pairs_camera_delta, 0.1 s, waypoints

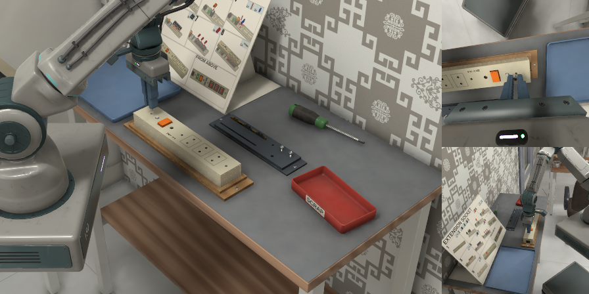R -160 -105 1584, 2 80 59, -62 -46 64, 8. Base. Camera 951, -1 -80 -60

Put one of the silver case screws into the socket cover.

position x=+1 y=+1 z=+0 rotation rx=+0.1 ry=+0.2 rz=+0.2 grip=-8 | base forward=+0 left=+0 turn_left=+0.0
